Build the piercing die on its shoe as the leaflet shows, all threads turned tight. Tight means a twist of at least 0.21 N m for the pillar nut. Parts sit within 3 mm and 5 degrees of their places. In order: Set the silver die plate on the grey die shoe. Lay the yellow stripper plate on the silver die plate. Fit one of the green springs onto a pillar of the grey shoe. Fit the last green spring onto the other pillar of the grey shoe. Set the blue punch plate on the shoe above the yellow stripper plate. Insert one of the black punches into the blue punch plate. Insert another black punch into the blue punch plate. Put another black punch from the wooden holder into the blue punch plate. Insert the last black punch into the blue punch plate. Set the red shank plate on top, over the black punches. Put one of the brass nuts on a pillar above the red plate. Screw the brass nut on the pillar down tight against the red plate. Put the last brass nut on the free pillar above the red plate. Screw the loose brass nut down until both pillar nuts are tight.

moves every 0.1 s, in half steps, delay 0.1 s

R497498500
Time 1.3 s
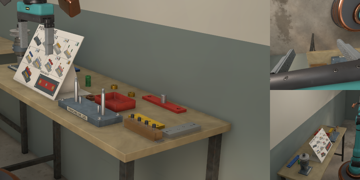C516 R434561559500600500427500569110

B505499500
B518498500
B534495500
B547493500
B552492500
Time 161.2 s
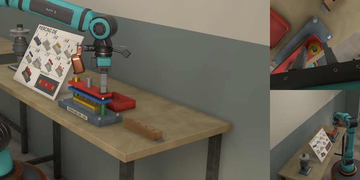C516 R474615651500600500524500403039

R498498499500372500500
R498498499500372500500
R497498500500372500500
R498498501500374500500
R498498501499374498500
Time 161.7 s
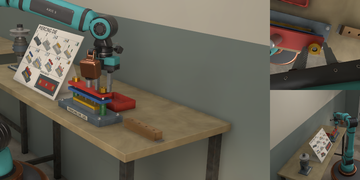C516 R474615651500600500594501466039

R498498500500374498500
R496498500500372498500
R496498499500372500500
R496498499500372500500
R498496499500374500500
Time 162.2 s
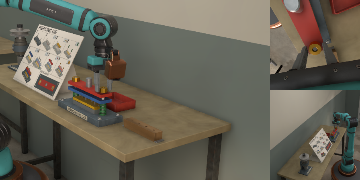C516 R474615651500600500581500559039

R497496500500374500500
R498498501502374499500
R498498501502372499500
R498498499502372499500
R496498500500372498500
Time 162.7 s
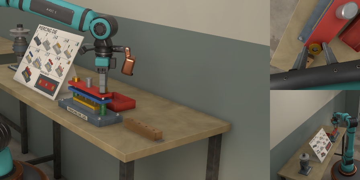C516 R475615651500600500496500600039

R496498499500374498500
R497498501500374500500
R498496499500372500500
R498498499500372500500
R497496500500372500500
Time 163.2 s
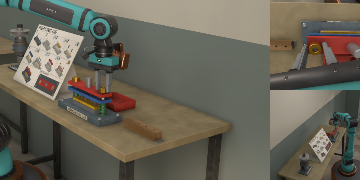C516 R474615651500600500415500553039

R497498499500374500500
R498498501500374500500
R498498500500374500500
R498498500500372500500
R498496499500372500500
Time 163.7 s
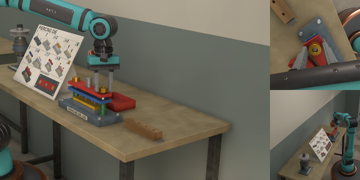C516 R474615651500600500409500459039

R497498501500380500500
R497498500500416500500
R497498500500466500461
R497498499500534500500
R497498499500590500500
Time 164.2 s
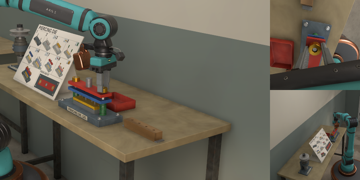C516 R475615651500600500451500413030

R497498499500624500500
R497498500500636500500
R497498500500638500500
R497498501500638500500
R498498500500636500500
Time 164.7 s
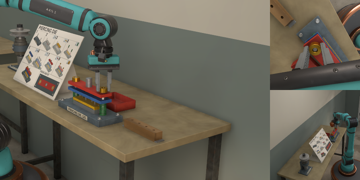C516 R474615651500600500401500487029

R498498500500636500500
R498498500500636500500
R497498499500636500500
R497498499500636500500
R499498499500636500500
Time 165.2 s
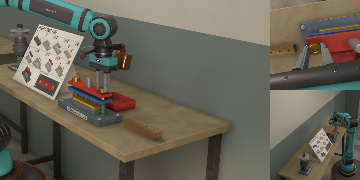C516 R474615651500600500439500579029

R498498499500638500500
R498498499500638500500
R500498498500636500500
R500498498500636500500
R499498498500636500500
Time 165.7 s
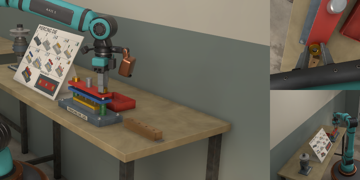C516 R474615651500600500538500592029

R499498498500636500500
R499498498500636500500
R500498497500636500500
R499498497500638500500
R499496498498636500500
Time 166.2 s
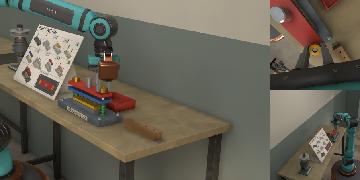C516 R474615651500600500599500513029

R498496496498636500500
R497496496498636500500
R497496497500638500500
R496496498500638500500
R497496497500636500500
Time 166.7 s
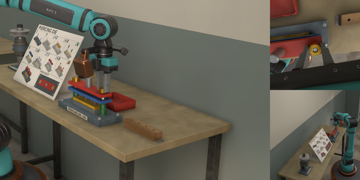C516 R475615651500600500561500420029

R497496498500628500500
R496496499500590500500
hold
R496496498
hold
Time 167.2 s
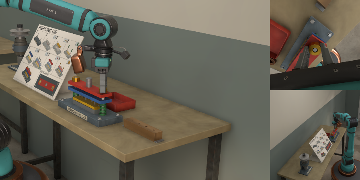C516 R475615651500600500494500400029

hold
R496496498500454500510
R496496498500406500500
R496496498500372500500
R498498500498364500500
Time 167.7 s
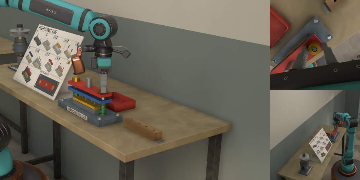C516 R474615651500600500527500404039

R497498501498364499500
R497498501500364500500
R497498500500364500500
R497498499500364500500
R498498501499364498500
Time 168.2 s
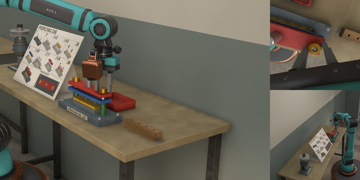C516 R474615651500600500597500475039

R498498500500364498500
R498498500500364500500
R498498499500364500500
R497496501500364500500
R497496500501364498500
